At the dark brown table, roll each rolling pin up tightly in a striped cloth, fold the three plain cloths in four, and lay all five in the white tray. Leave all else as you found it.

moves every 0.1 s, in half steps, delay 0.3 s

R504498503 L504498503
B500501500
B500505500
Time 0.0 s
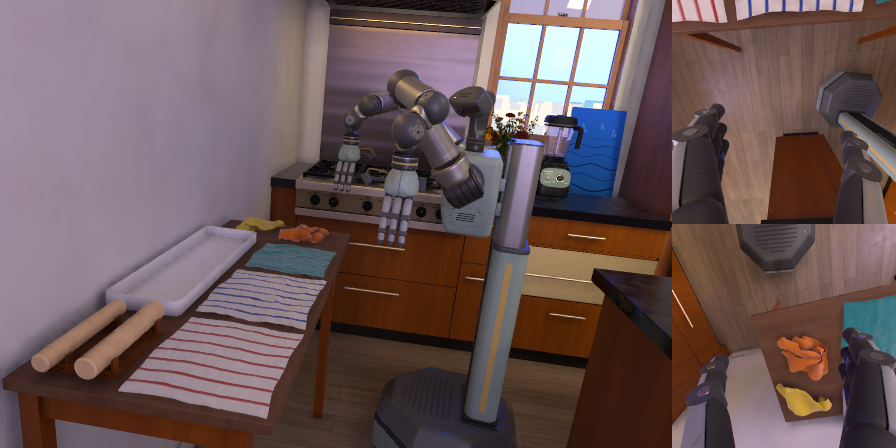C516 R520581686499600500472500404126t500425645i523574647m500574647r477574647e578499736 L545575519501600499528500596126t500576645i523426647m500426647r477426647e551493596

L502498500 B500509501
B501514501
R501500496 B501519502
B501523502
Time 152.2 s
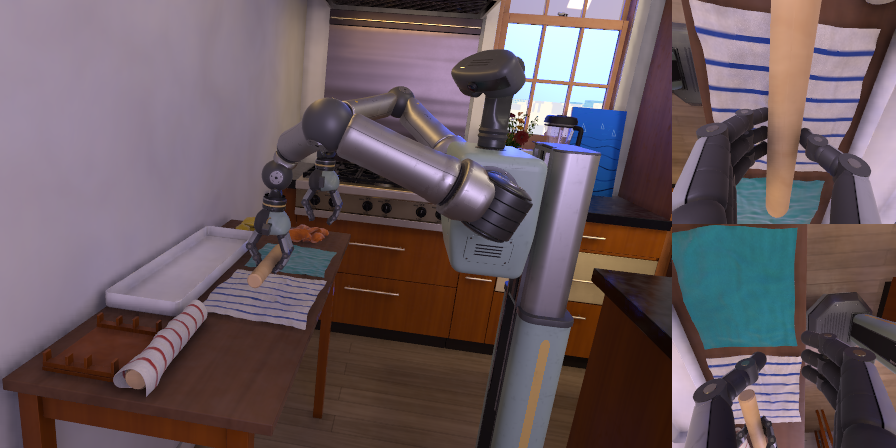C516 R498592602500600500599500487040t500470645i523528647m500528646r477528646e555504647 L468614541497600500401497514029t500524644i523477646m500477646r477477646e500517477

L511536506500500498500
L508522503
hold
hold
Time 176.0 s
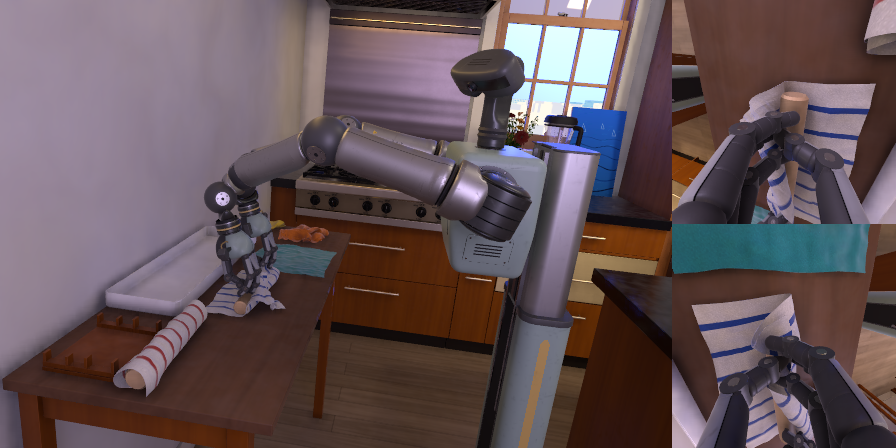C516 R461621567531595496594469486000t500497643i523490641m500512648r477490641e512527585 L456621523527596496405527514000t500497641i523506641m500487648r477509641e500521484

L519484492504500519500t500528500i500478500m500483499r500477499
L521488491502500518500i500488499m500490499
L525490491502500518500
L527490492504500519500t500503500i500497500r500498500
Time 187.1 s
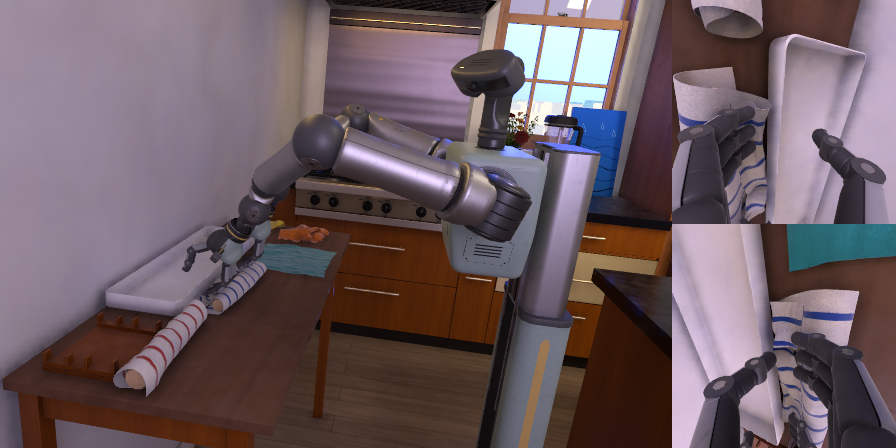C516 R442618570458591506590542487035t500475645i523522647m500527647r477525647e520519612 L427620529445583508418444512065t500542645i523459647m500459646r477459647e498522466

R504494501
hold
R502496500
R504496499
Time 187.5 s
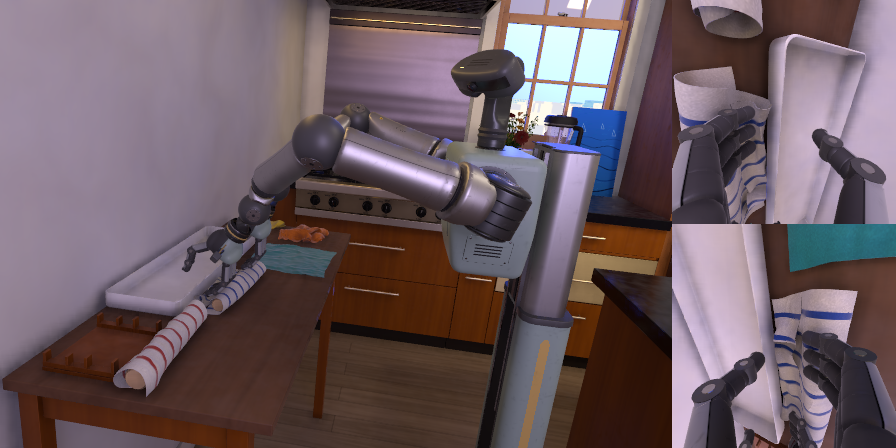C516 R442618570458591506590542487044t500468645i523530647m500530647r477530647e520519612 L427620529445583508418444512065t500542645i523459647m500459646r477459647e498522466

R504494499
hold
hold
hold
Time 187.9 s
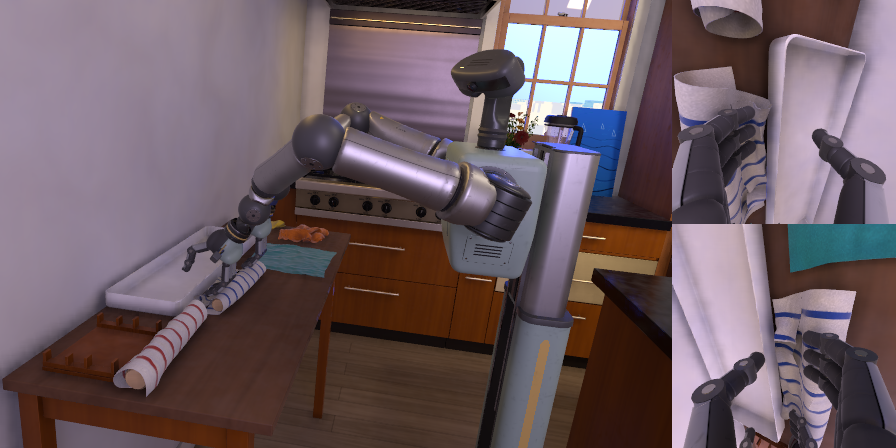C516 R443617570458591506590542487045t500468645i523530647m500530647r477530647e520518613 L427620529445583508418444512065t500542645i523459647m500459646r477459647e498522466

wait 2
R502496500501500504500t500504500i500496500m500496500r500497500 L506492499t500496500i500503500m500504500r500503500
R502492498501500508500t500508500i500492500m500493500r500493500 L508488497500500502500t500493500i500507500m500507500r500507500
R504492499501500510500t500511500i500489500m500490500r500490500 L508486497499500504500t500490500i500510500m500510500r500510500
R504492499501500510500t500512500i500488500m500489500r500488500 L510486497499500504500t500488500i500512500m500511500r500512500
R502494500501500510500t500504499i500498499m500498499r500499499 L510488499501500504500t500488500i500512500m500512500r500512500
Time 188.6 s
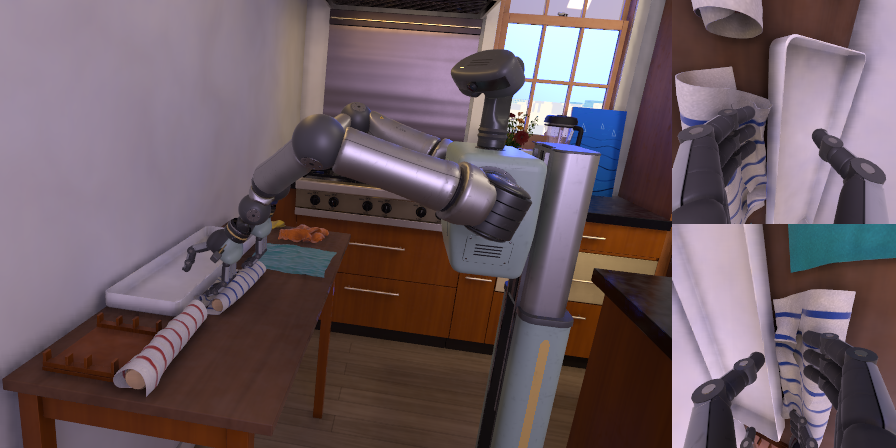C516 R442617570456590507589544487042t500470645i523528647m500529647r477529647e520518613 L427620529445583509418444512063t500541645i523460647m500461646r477460647e498521465

R502494498501500510500t500511496i500494498m500494498r500495498 L508490499501500504500t500488500i500512500m500512500r500512500
R502496498503500508500t500502500i500497500m500497500r500498500 L508494497501500504500t500488500i500512500m500512500r500512500
R502496498503500508500t500503501r500497501 L508494497501498504500t500497500i500502500m500501500r500502500
R504498499501500510500m500497501r500498501 L508496497499500504500t500490497i500506499m500505499r500505499
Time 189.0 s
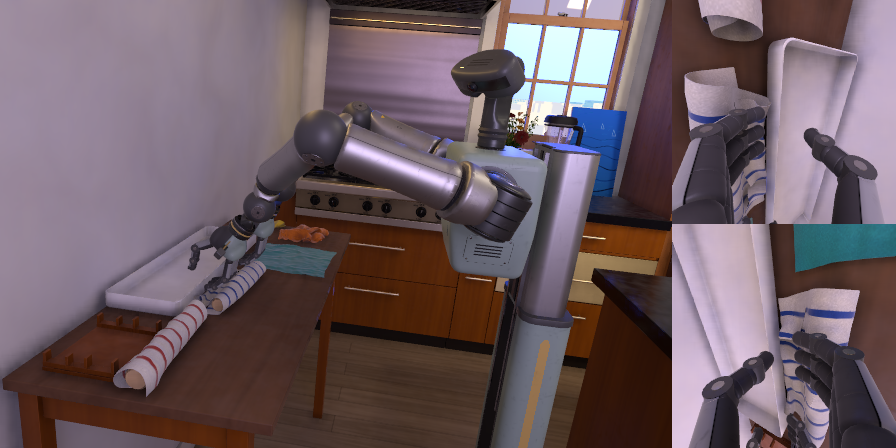C516 R443615570450586507585551487023t500480645i523519647m500520646r477520646e521518615 L429617529442581509420441512038t500529645i523473647m500473647r477473647e498520464

R504498501501500510500t500503500i500498500m500498500r500499500 L508498499499500506500t500498500i500503500m500502500r500503500
R504500501501500510500t500512495i500493498m500493498r500494498 L508498499501500506500t500495500i500505500m500505500r500505500
R504500499501500510500t500499500i500499500m500499500r500498500 L508498499501500506500t500500501i500501500m500500501r500501500
R502498498503500510500t500498500i500501500 L508498499501500508500t500491497i500505498m500505499r500505498
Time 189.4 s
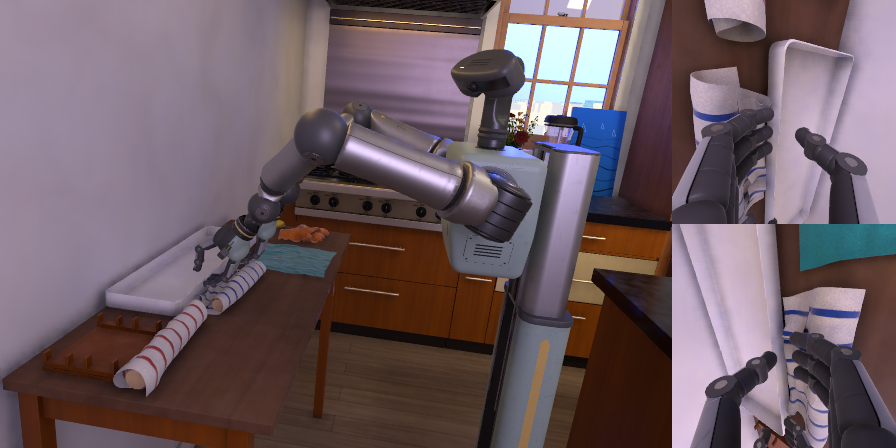C516 R443615569444582508581557488015t500483645i523515647m500516647r477517647e522518615 L430617528439579509422439511022t500520644i523481647m500480646r477481647e499519463

R502498500503500510500t500495502 L508498499501500508500t500499500i500501500m500501500r500501500
R502500500501500510500t500497501 L508498497501500508500t500496499i500502500m500503499r500502500
R504500501501500510500m500501500 L508498499501500508500t500491497i500505499m500505498r500505499e497512494
R504500501503500510500e497520508 L508500499501500508500t500500501i500501500m500501500r500501500e495520489
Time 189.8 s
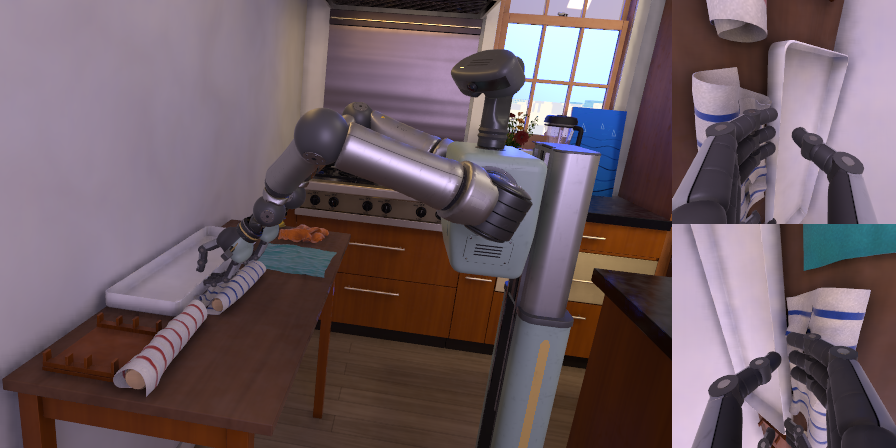C516 R443615569438578509577563489011t500486644i523513646m500514646r477515646e521518616 L431617528435576510425434511014t500516644i523485646m500484646r477485646e499519462

R502500498503500510500 L508500497501500508500t500503502i500499501m500499501r500499501e495520489
R502502498501500510500 L508502499503500508500i500497501r500497501
R502502498500500512500 L510502499503500510500
R502506500502500512500 L510504499501500510500t500502500
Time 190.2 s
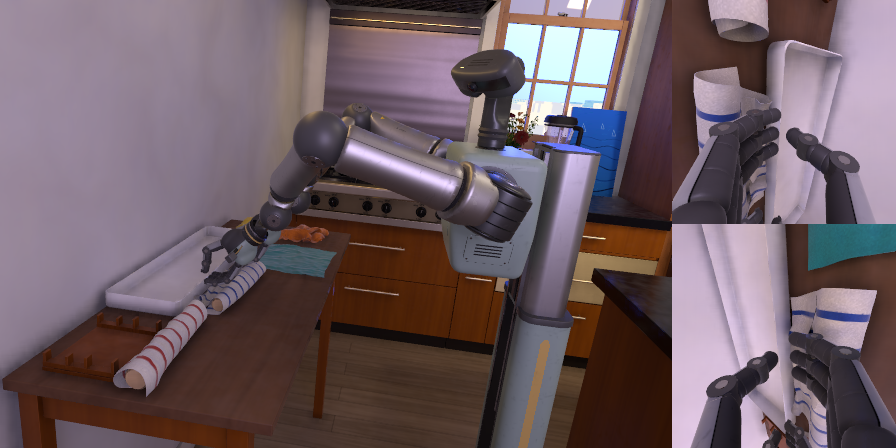C516 R443615570432572510572569490013t500484645i523515646m500515646r477515646e521521617 L433617528431571510429430511007t500512643i523488646m500487646r477488646e498522460

R502506500503500510500 L508506499501500508500
R502508500501500506500 L506510499501500506500
R502512498501500504500 L504514499
R502518498e495526505 L504520501500500502500
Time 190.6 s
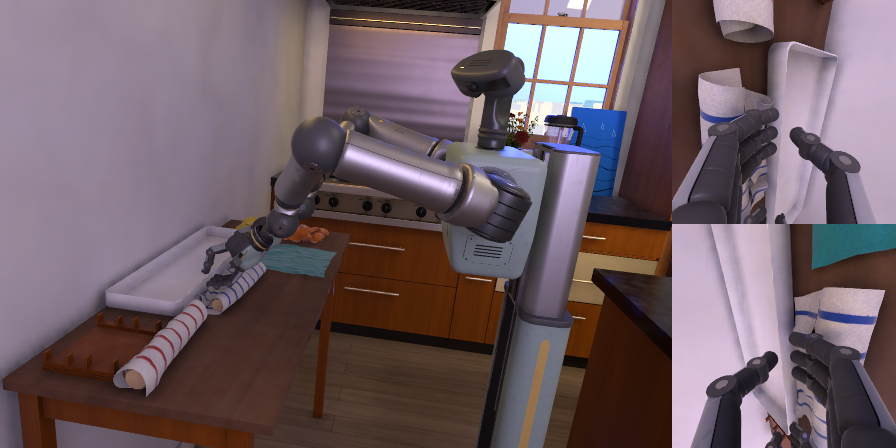C516 R442616569426566511566575490014t500484645i523515646m500515646r477515646e521523617 L434617528426566511434425510013t500516645i523485647m500485647r477485647e498524460

R502520500e496532512 L502524500e494528501
R504514503 L502516500e495526495
hold
R502510500i500503501m500504501r500504501 Lr500497501
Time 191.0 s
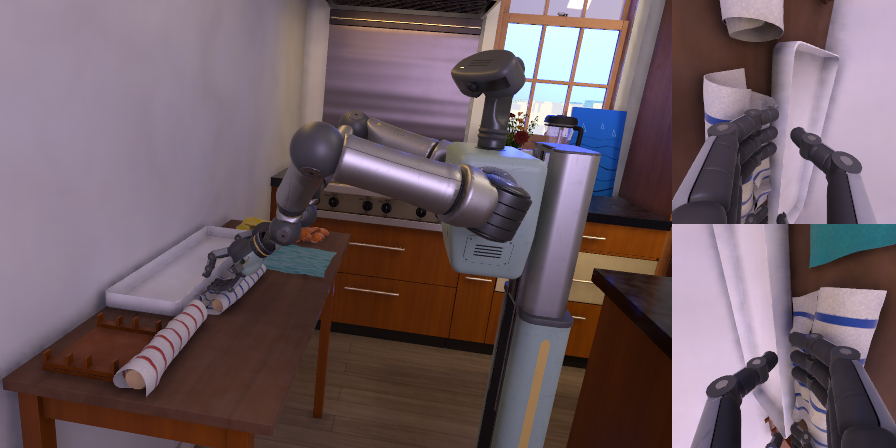C516 R442619569424564511563577491012t500484645i523514646m500514646r477514646e520527618 L434621528424564511436423509013t500517645i523486647m500486647r477486646e497527460

Ri500504501 Li500496501m500496501r500496501
Rm500505502r500506502 Li500495501m500495501r500495501
Ri500506501m500506502 Li500494501
R504508501i500506502r500507502 L504508499m500494501r500494501
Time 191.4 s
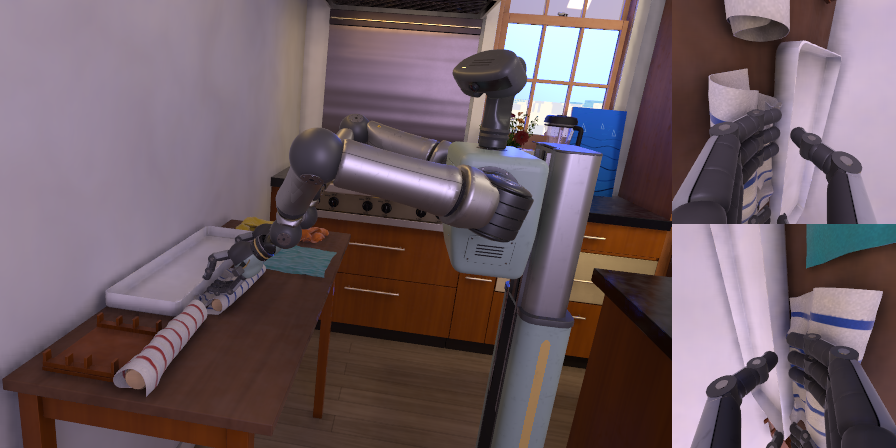C516 R443619569424564511563577491010t500484645i523512646m500512645r477511645e520527618 L434622528424564511436423509011t500517645i523488646m500488646r477488646e497528459

R510506499i500506502m500507502r500508502 L512504498i500493502m500494502r500494502
R518502498500500498500i500506502r500508502 L521502497m500493502r500493502
R522502499i500506502m500507502 L525502495500500498500i500493502
R520504499r500506502 L527502496r500494502
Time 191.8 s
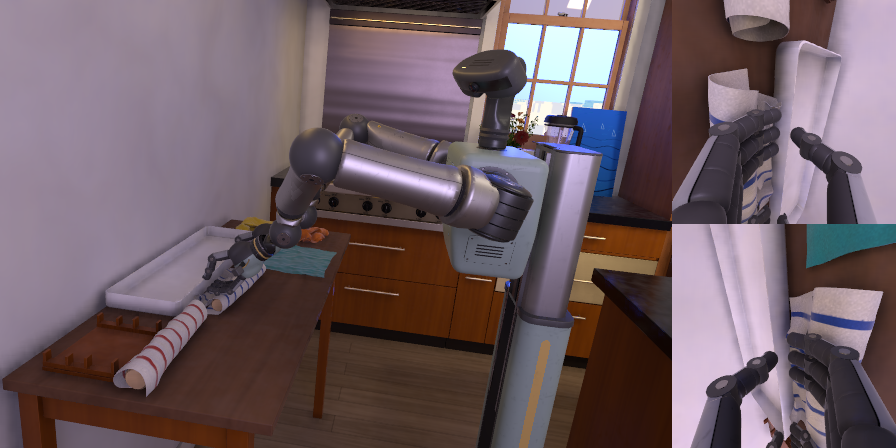C516 R443619569424564511564577491011t500484645i523513646m500513646r477512646e520527618 L435622528424564511436424509011t500517645i523488646m500487646r477487646e497528459

R520504499500500498500 L525504495500500498500m500495501
R520504499i500502500 L525504495498500498500
R520504499500500498500m500503500r500503501 L525504495
R521504497500500498500i500501500m500502500 L525502497500500498500r500497500
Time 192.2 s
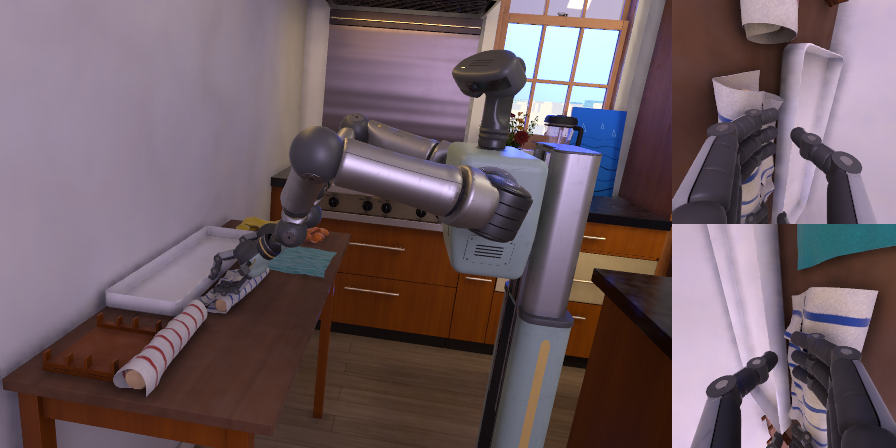C516 R447619569425565511565576491015t500484645i523517648m500516647r477517647e520527619 L440621527425565511435424509014t500517645i523485647m500484647r477484647e497527458

R520504499500500498500r500503501 L525502497500500498500
R523502497500500498500i500501500r500503501 L525502495m500498501r500498500
R523502497i500501500m500501501r500503501 L525502495498500498500m500499500r500499500
R520502499500500498500i500501500 L523500495i500498501
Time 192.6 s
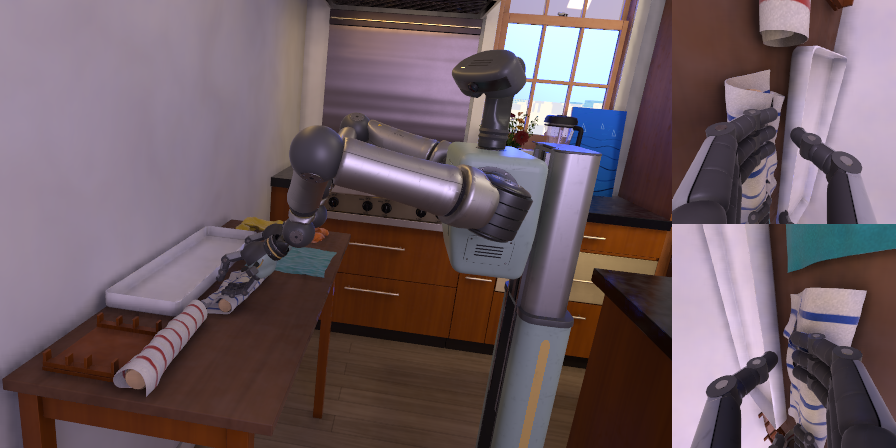C516 R451619568426566511566575491015t500484645i523517647m500517647r477516647e521526619 L445621526426567511434425509016t500517645i523483647m500483647r477483647e497527458

R521500497501500496500i500499500 L525500497500500498500r500501500
R521500497r500502500 L525500497500500498500i500499501m500501500e501492504
R521500497500500498500m500501500r500501500 L525500495m500502500r500502500e501492506
R523498497i500499500m500499500 L525498497500500498500e500498502
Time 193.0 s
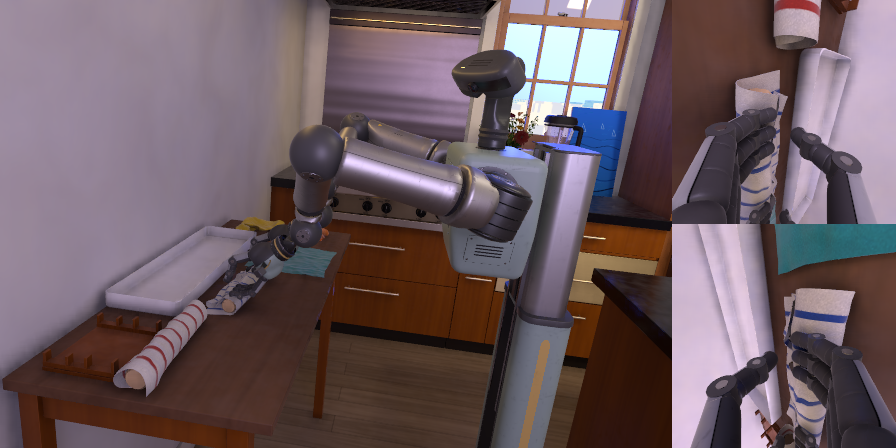C516 R455620568427568510567574491015t500484645i523517647m500516647r477516647e521526620 L449621525427568511433426510016t500517645i523483647m500483647r477482647e497526458

R520498499500502498500m500498499r500499500 L525498497i500501500
R519500496 L521500497498500498500i500502499
R512500498r500498499 L512500498m500501500
Li500502499
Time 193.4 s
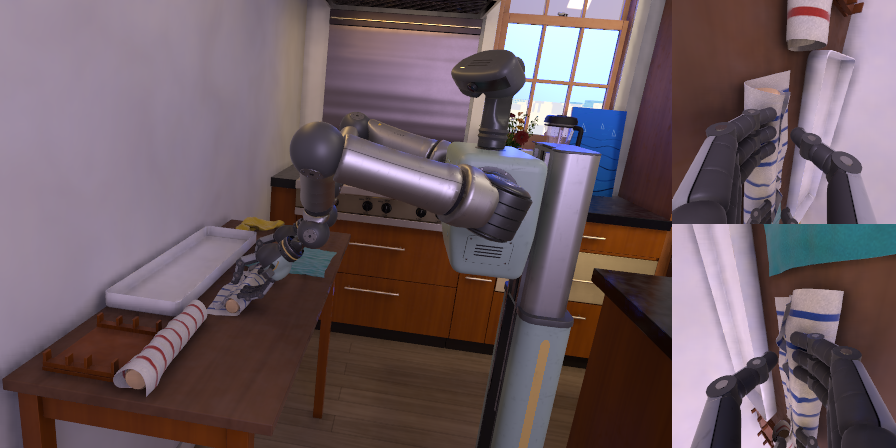C516 R460620567428569510568573490016t500484645i523516647m500517647r477517647e521525619 L454621525428569511432427510015t500517645i523482648m500484647r477484647e497525458

hold
hold
R498490500 L498490500
R492484501 L490484501
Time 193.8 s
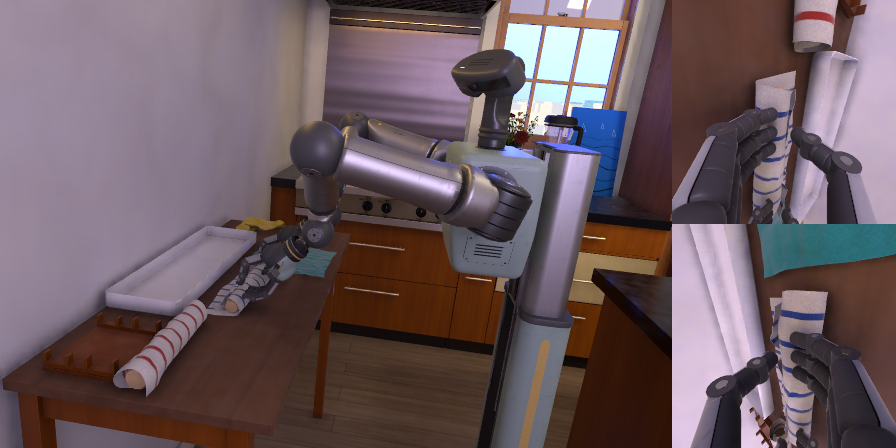C516 R461620567429569511569572490014t500484645i523516647m500515647r477515646e520525618 L456622524429569510431428510014t500517645i523484647m500485647r477484647e497525459

R479484503 L475484503
R471490504e503496504 L463490505
R467496504500498502500e502500502 L457496506502500502500
R467500504 L459500507
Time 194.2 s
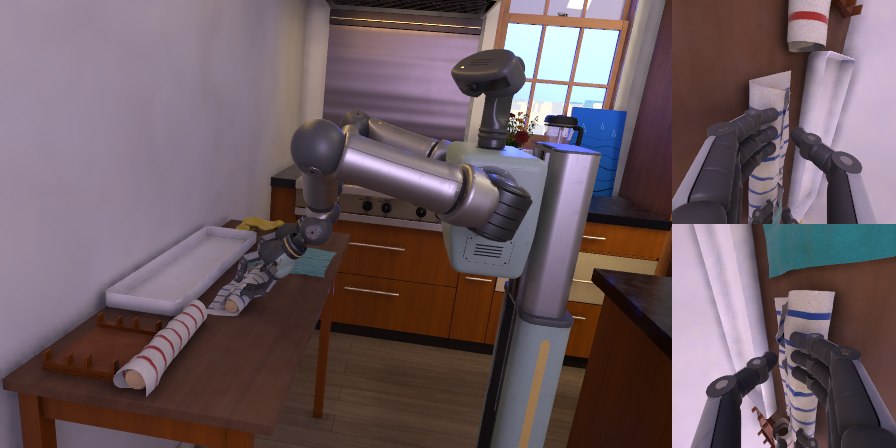C516 R459618567429569511568572490014t500484645i523516647m500515647r477515646e521524619 L453619525429569510431428510014t500517645i523485647m500485647r477484647e498524458

R475506503500500502500 L471504504
R486508502 L481508504500500502500
R496510499 L494512501
R502510498 L502512500
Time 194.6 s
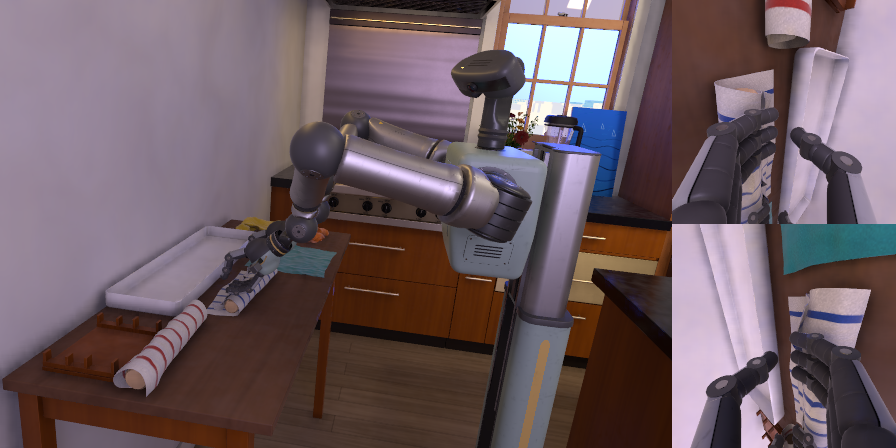C516 R452618568428569511568573490014t500484645i523516647m500515647r477515646e521525620 L444620526428569511432427510014t500517645i523485647m500485647r477484647e497526457

R510506497 L510506497
R516504498r500501501 L519504496m500499500
R516504498i500501500 L521504497r500499500
R517502496r500502501 L521504497i500498501m500498500
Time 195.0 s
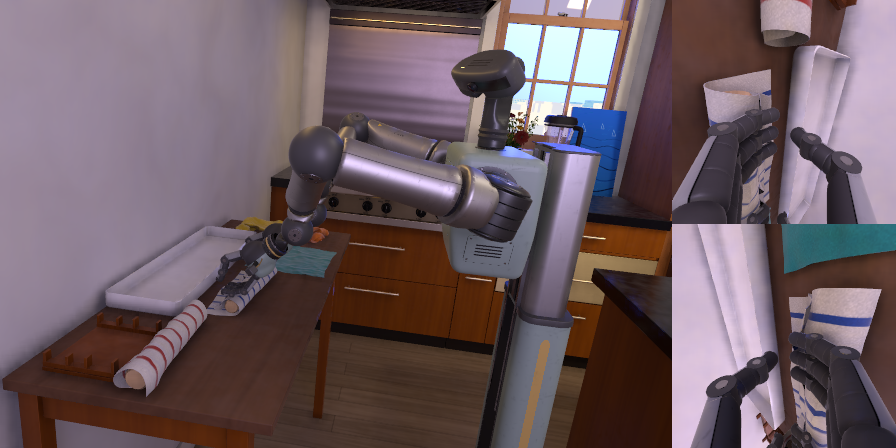C516 R452620568428568511568573490013t500484645i523514647m500514646r477514646e521526619 L444621526428568511433427510013t500517645i523486646m500486647r477486647e497527457

R519502496m500502501 L523504497500500498500i500497501r500498500
R519502496r500503501 L523502497m500497500e499498504
R521500497500500498500 L523500497i500496501e501492506
R521500497i500502500 L523500495m500496501r500498500e499498506
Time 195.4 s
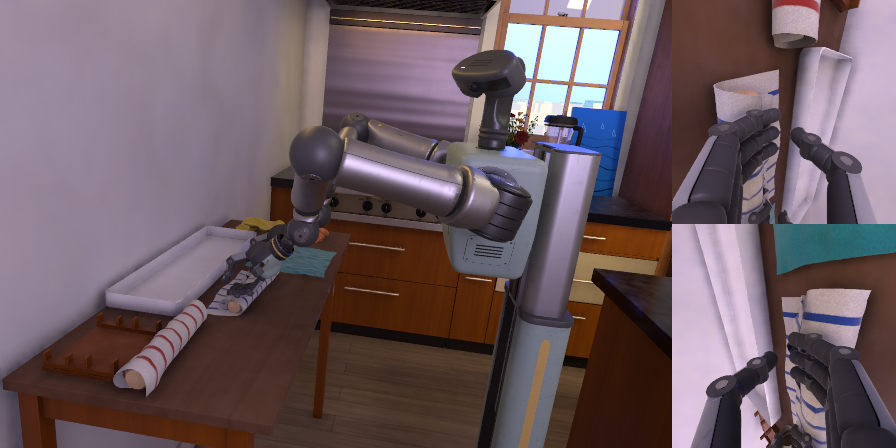C516 R455620568428568510568573490012t500484645i523514646m500514646r477513646e521526620 L448622526428569511432427510012t500517645i523487646m500487646r477486646e497527457

R519500496m500503501r500503501 L523502495
R518502498 L523502497i500497501
R518502498i500501501r500503501 L523502497
R519502496r500504501 L523502497i500496501r500499501
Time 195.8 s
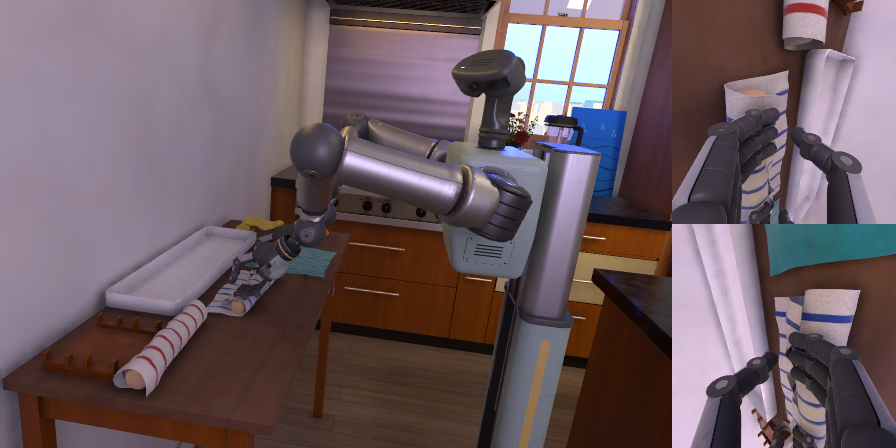C516 R459620567428569510568572490013t500484645i523515646m500514646r477514646e521525619 L452622525428569511432427510014t500517645i523486646m500485646r477485646e497526458

R519502496 L523502497500500498500
R518502498 L521502497
L514502498m500498501
Rr500503501
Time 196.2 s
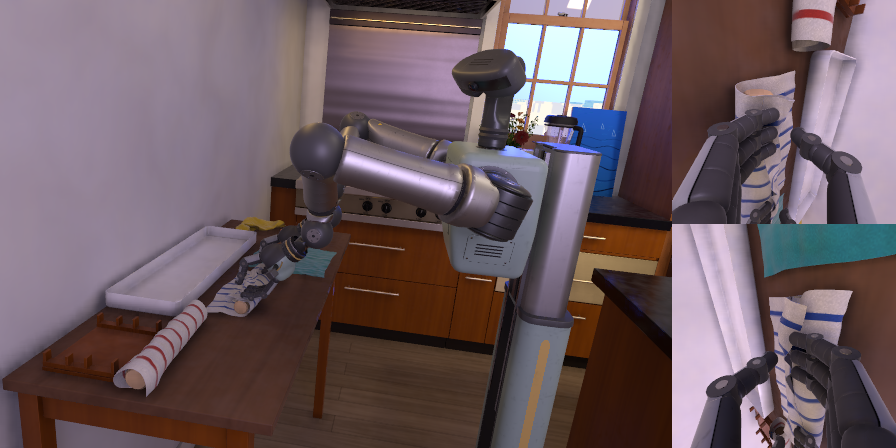C516 R463620567428569510568572490014t500484645i523515647m500515647r477515646e520525619 L457622524428569511432428510014t500517645i523486646m500485646r477485647e497526458

R502500500500500498500
hold
hold
R506496497
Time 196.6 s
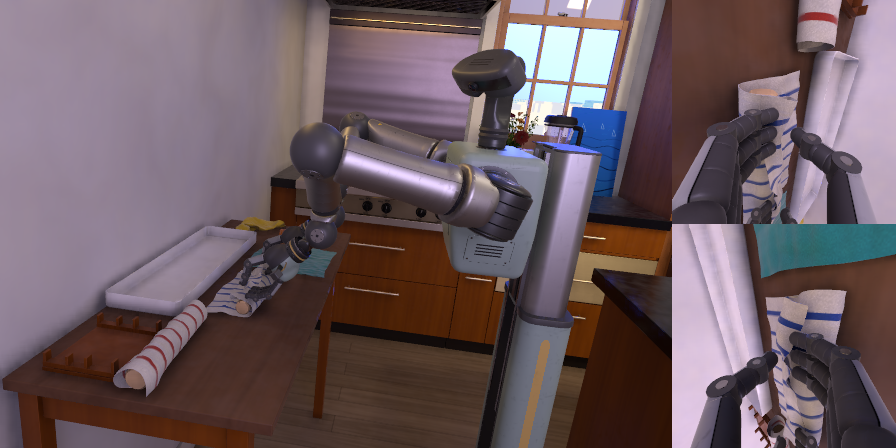C516 R464620566429569510569572490014t500484645i523515647m500515647r477515647e520525619 L458622524429569511432428510014t500517645i523485647m500485647r477484647e497526459

R511494493
R515496494m500499500r500500501
R515500496r500498500 Lr500501500
R504500499 Lr500501500
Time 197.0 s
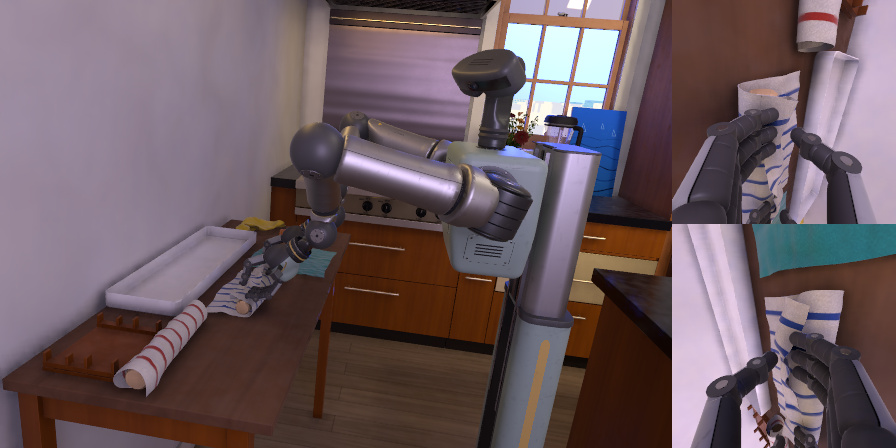C516 R465620566429570510569572490015t500484645i523515647m500516647r477517647e520525618 L458622524429569511431428510014t500517645i523485646m500485647r477484647e497526459

R492496501r500498499 Lm500499501
R484494502
R480494501499500496500
R479496503497500490500e505494507
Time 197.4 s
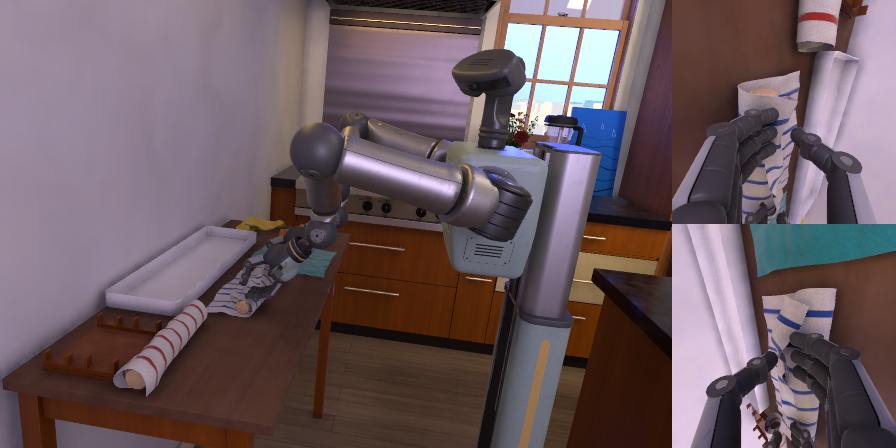C516 R465620566429570510569572490014t500484645i523515647m500515647r477516647e520525618 L458622524429569511431428510014t500517645i523485646m500485647r477485647e497526459

R477496503498500484500
R475498503497500477500
R475502503496500473500
R473506502496500473500
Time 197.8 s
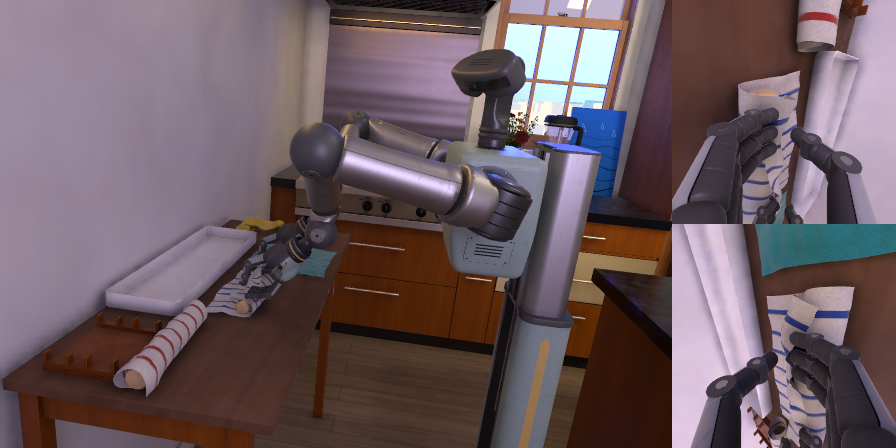C516 R460619566434575510574567490014t500484645i523515647m500515647r477515647e521524619 L458622524429569511431428510014t500517645i523485646m500485647r477485647e497526459

R473508502496500473500
R475512503496500471500
R475514505496500471500
R475518505496500471500 Lm500498500
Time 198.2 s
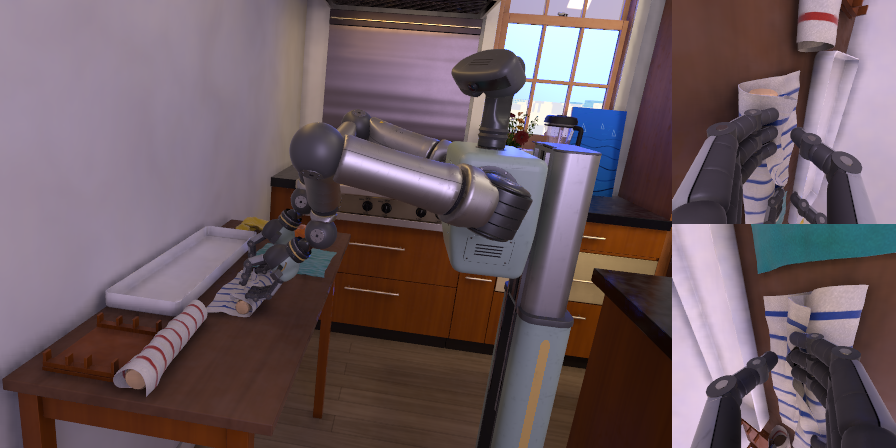C516 R455621567451587507586550488014t500484645i523515647m500515647r477515647e521524619 L458622524429569511431428510014t500517645i523485646m500485647r477485647e497526459

R475522503496500473500i500500499 Lm500498500
R477522503497500477500
R477518503498500482500 Lm500499500
R475512503498500488500
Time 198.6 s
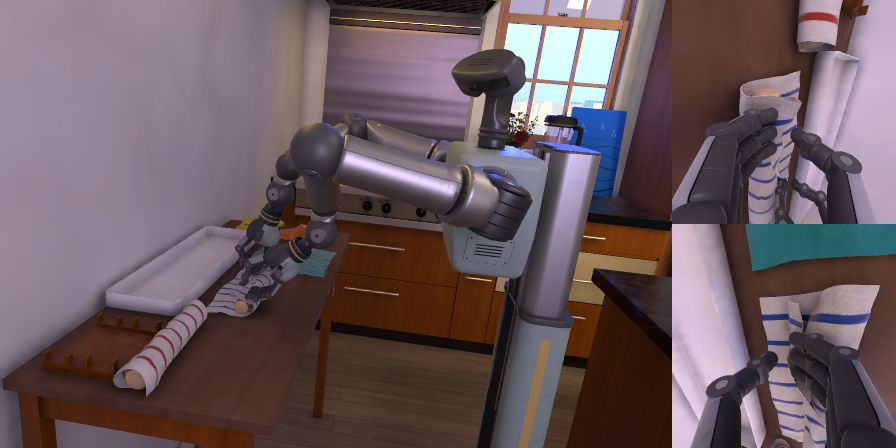C516 R449625568471596504595529486013t500484645i523515647m500515647r477515647e518528614 L458622524429569511431428510015t500517645i523484647m500484647r477485647e497526459

R475506503499500492500i500500501 Lm500499500
R486502502 Li500498501m500501500
hold
hold
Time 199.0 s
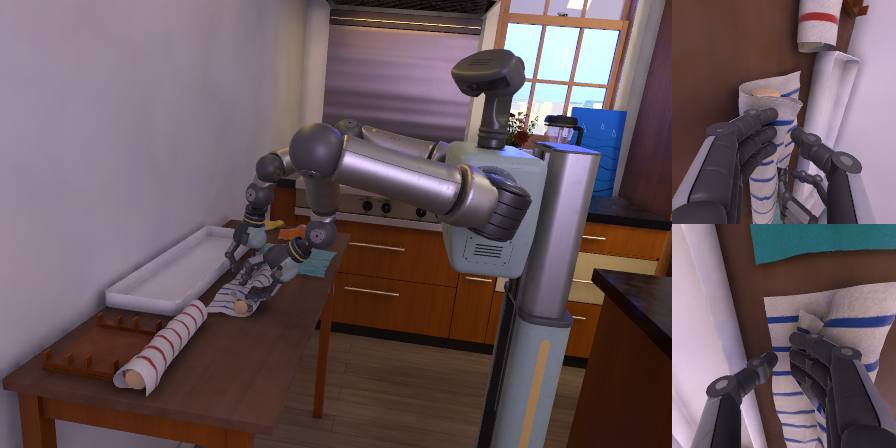C516 R444629569482598503597518486013t500484645i523515646m500515647r477515647e514532606 L458622524429569511431428510015t500517645i523484647m500484647r477485647e497526459

Li500498501
L502498500
L504490501i500499501
L506482503
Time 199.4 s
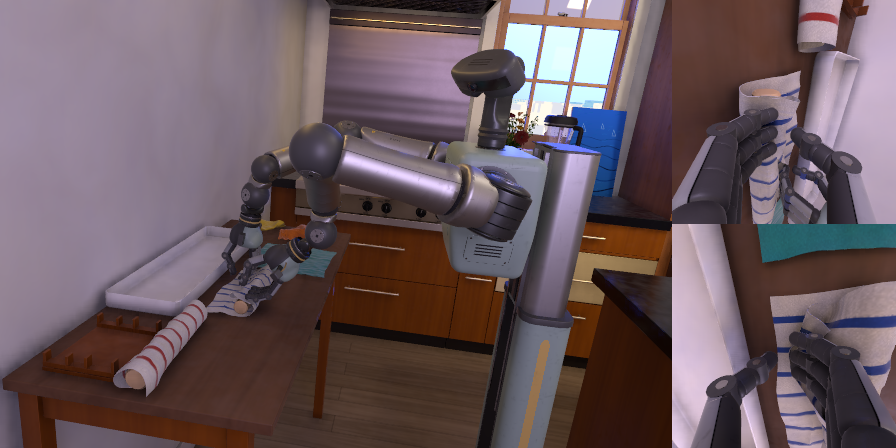C516 R443629568483598503597517486013t500484645i523515647m500515647r477515647e514532605 L458622524429569511431428510014t500517645i523484647m500485647r477485647e497526459

L516482502i500501500
L529488498
L533496496i500502499
L533504496i500501499
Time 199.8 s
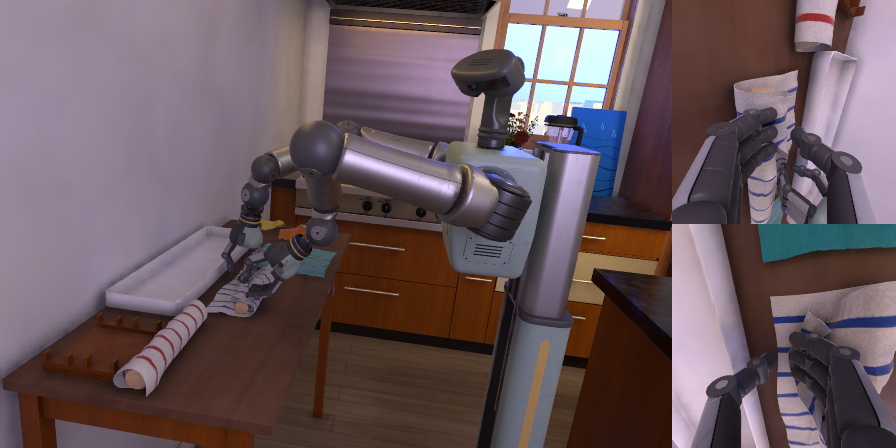C516 R443629568483598503597518486013t500484645i523515647m500515647r477515647e514532605 L460620524429569511431428510014t500517645i523483648m500485647r477485647e498524459

L527514498
L520516499
L512510498
hold
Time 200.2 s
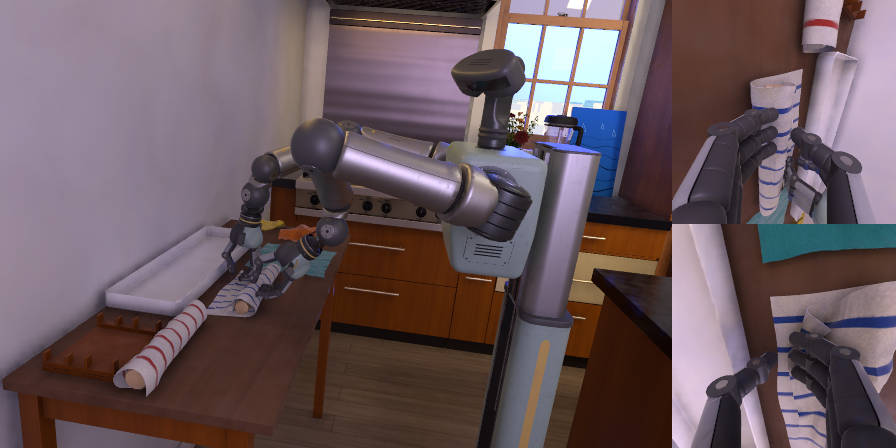C516 R443629569483598503597518486013t500484645i523515647m500515647r477515647e514532605 L466621524429569511431428510014t500517645i523485647m500485647r477485647e497524461

L502500500
hold
R502498502 L502498500
R500498512501500506500 L500492500
R499496522500500512500 L498486500e504486499
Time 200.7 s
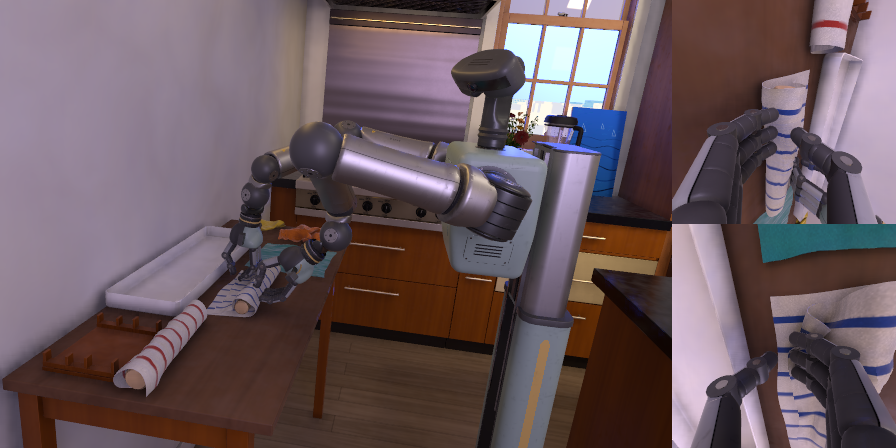C516 R443629568483598503597518486013t500484645i523515647m500515647r477515647e514532605 L467622523429569511431428510014t500517645i523485647m500485647r477485647e497526462

R500492528502500514500 L492484501e505484493
R504488531502500516500 L484484502e504492486
R506482527503500521500 L475488503e500504482
R509476521503500523500 L471494504500500502500e500504488
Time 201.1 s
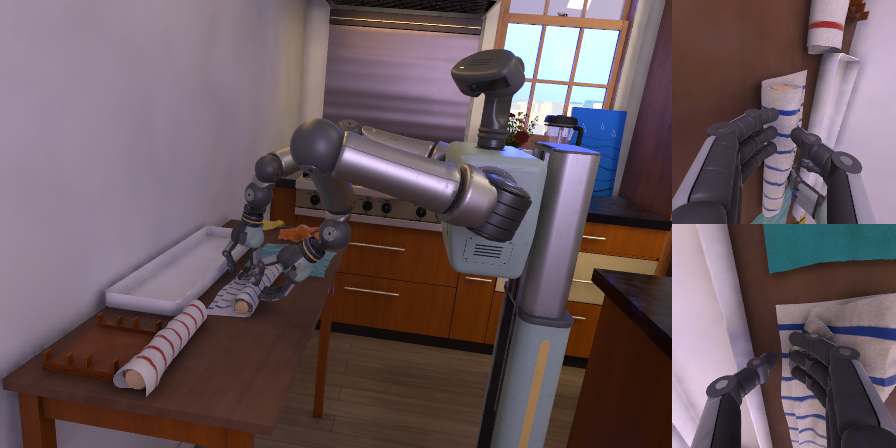C516 R442628573476597504596525486013t500484645i523515647m500515647r477515647e516531611 L466620523429569511431428510014t500517645i523485647m500485647r477485647e498523462

R511470508503500525500 L469496504e499506492
R515468492504500527500 L469496504500500502500
R517468478504500527500e509480507 L469498502502500502500
R520474470504500527500 L470498500501500504500
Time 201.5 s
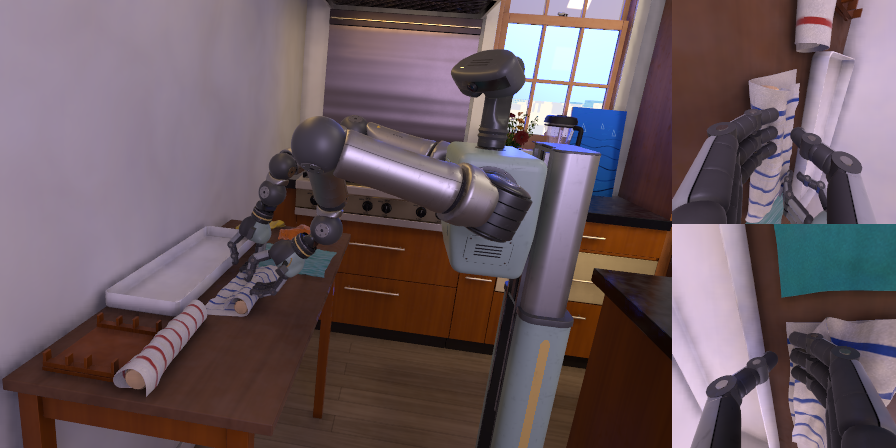C516 R443623577460591506590541487013t500484645i523515647m500515647r477515647e521527621 L459619524428569510432427510014t500517645i523485647m500485647r477485647e498523459

R524480469504500529500 L472498500
R526488471504500529500 L475500503500500502500
R529498478504500527500 L477500503500500502500
R530508484503500523500 L481502504
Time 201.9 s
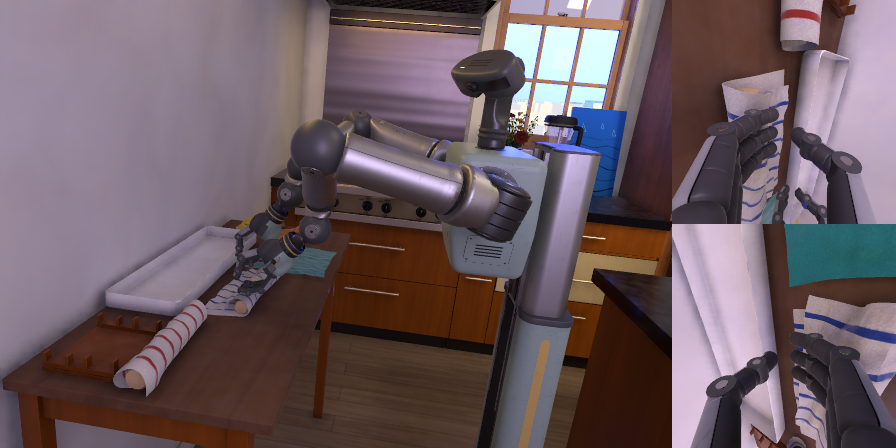C516 R447617572441580509579560488013t500484645i523515647m500515647r477515647e523524622 L452619525427567511433426510014t500517645i523485647m500485647r477485647e498525457

R521512493502500518500 L490506501501500504500
R510510497502500514500 L498508500
R506506499501500508500 L502506500
hold
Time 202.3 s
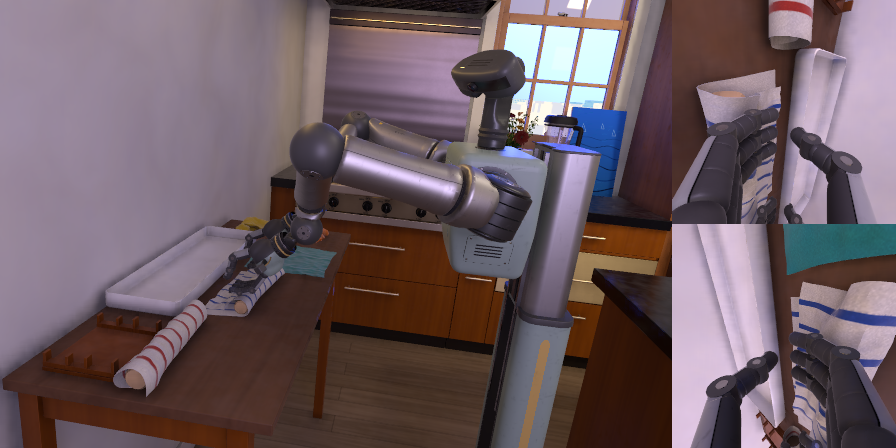C516 R452618568428568511568573490013t500484645i523515647m500515647r477515647e521526620 L447620526426566511435425509014t500517645i523485647m500485647r477485647e497526457

hold
hold
R500496500501500504500 L494496501501500506500
R500492500501500506500 L486494502500500512500
R500494500501500506500 L481500504500500512500
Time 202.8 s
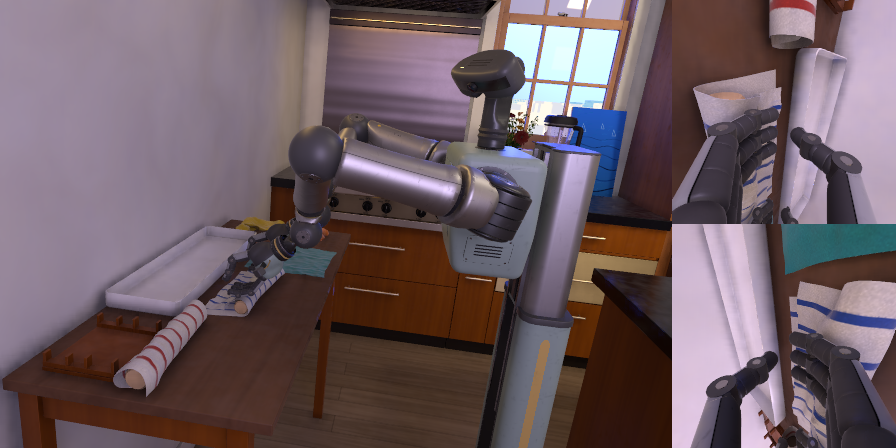C516 R452619568425566511565575490013t500484645i523515647m500515647r477515647e521527620 L447621526425566511435424509014t500517645i523485647m500485647r477485647e497527457

R498496500501500506500 L481506504502500512500
R498498498501500506500 L488510500
R500500498501500506500 L498512498
R504504501 L512506498
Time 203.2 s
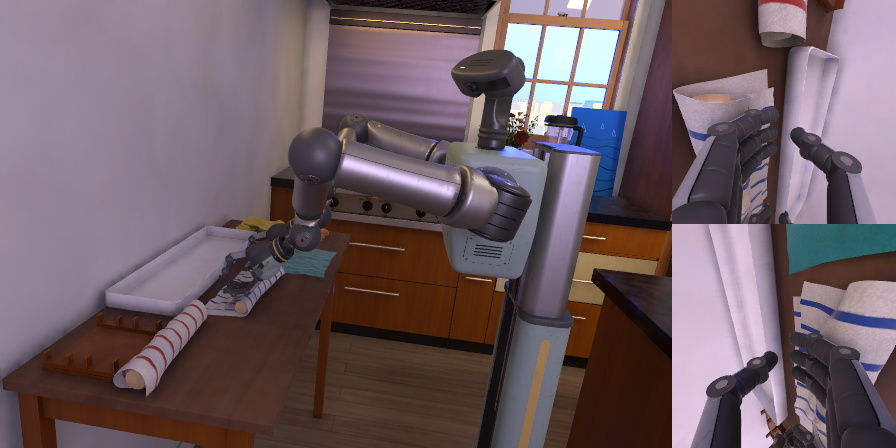C516 R452618568423563511562578491013t500484645i523515647m500515647r477515647e520527619 L444621526421560511441420509014t500517645i523485647m500485647r477485647e496529459

R506508501500500502500 L523502497500500498500
R506510499 L525502497r500499500e501494504
R508510499 L525500495499500496500m500498500e499496506
R516506498 L527500496
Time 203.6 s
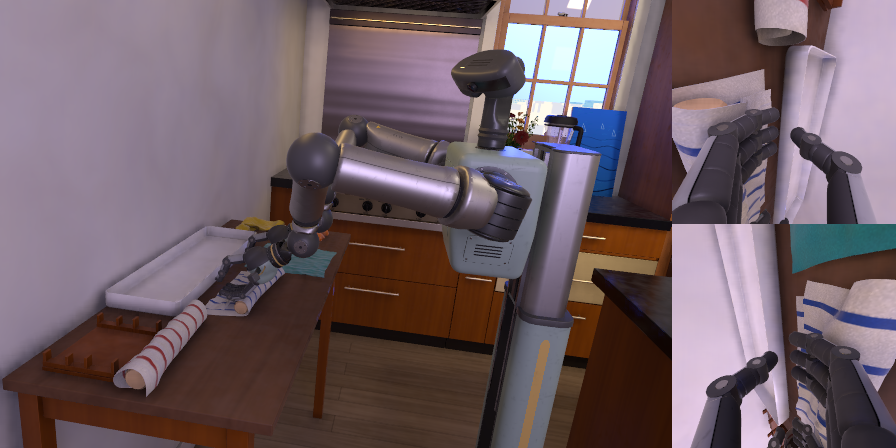C516 R452619568421560512559580491013t500484645i523515647m500515647r477515647e520529619 L444622526419558512443419508013t500517645i523486646m500486646r477486647e496530459

R523502497501500496500 L527500496500500498500i500498501m500498500
R525502497i500501500m500502500e501494496 L527500496501500496500
R527500498501500496500i500502500 L525500495499500496500m500497501r500498500
R527500498501500496500m500503500r500503500 L525500497499500496500i500497500
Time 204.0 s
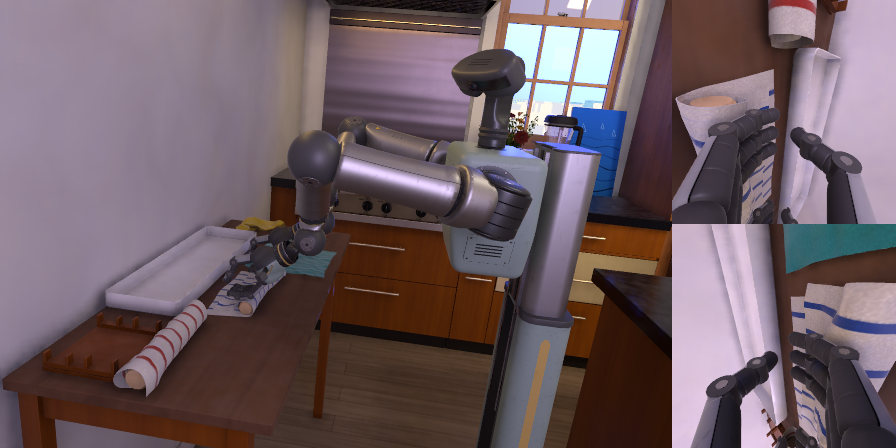C516 R454620568421560511559580491012t500484645i523514647m500513647r477513646e520529619 L449622526421560512440420509013t500517645i523486646m500486646r477486647e496529459

R525500497501500496500 L527500498m500497501
R525502497i500503500 L527500498500500498500
R527502498498500498500m500504501r500504501 L525500497499500496500m500497501r500497501
R527502496499500496500i500504500m500505501 L525502495499500496500
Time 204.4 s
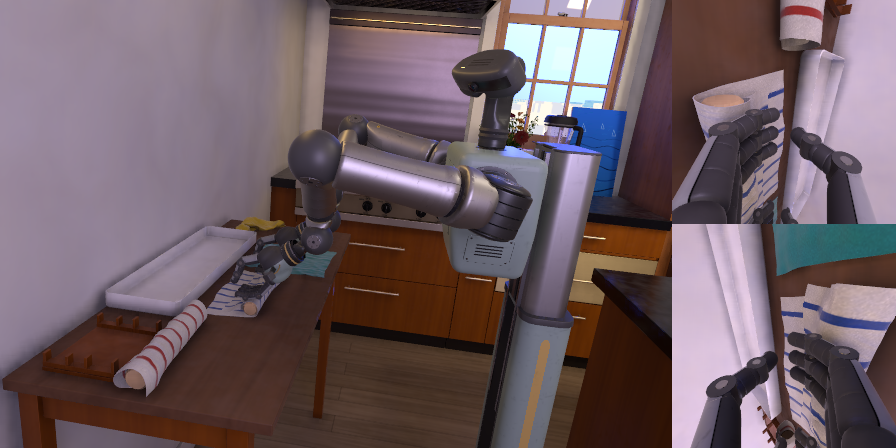C516 R459619567423563511562578491012t500484645i523513646m500513646r477513646e520527618 L454621525423563511438422509013t500517645i523486646m500486646r477486646e496529459

R525504495501500496500i500504501r500505502 L525504495499500496500
R525504495501500496500 L525504495i500496501
R525504495501500496500 L523504495501500496500i500496502
R525506497501500496500i500503501m500504501 L523504497i500496502
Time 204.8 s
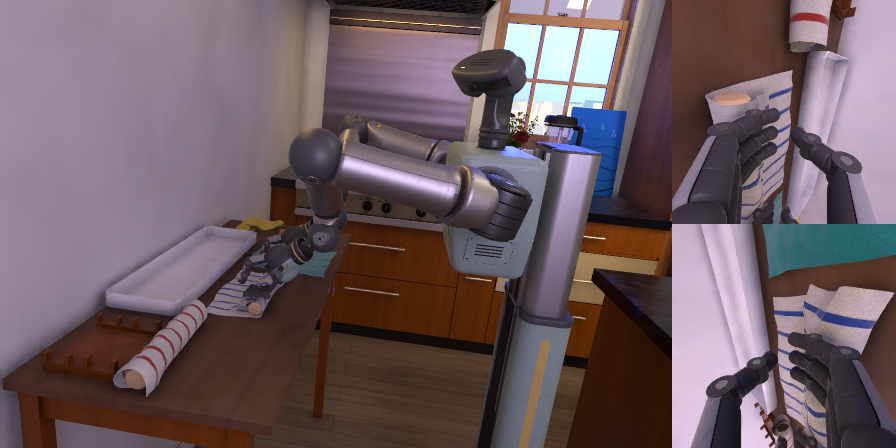C516 R464619567424565511564576491012t500484645i523514646m500514646r477514646e520527618 L459621524425565511436424509013t500517645i523486646m500485647r477486646e497528459

R525504497501500496500r500504501 L525504495498500498500m500497500
R525504497501502496500i500502501 L525504495499500496500i500496501
R525504495501502496500 L525504495e501494510
R525504495499500496500m500503501 L525504495501500496500e501496510
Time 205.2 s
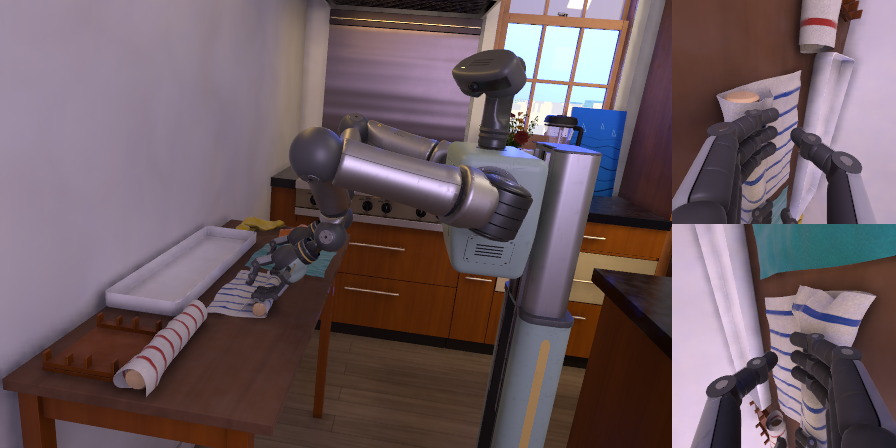C516 R469620566426567510566574491014t500484645i523516646m500515646r477515647e519526617 L463621523426567511434426510014t500517645i523485647m500485647r477485647e497528460

R523504497m500503502 L523504497m500498501
R514504498500500498500i500502501 L514504498
R506504499 Lm500498501
Ri500501501 Lm500498501
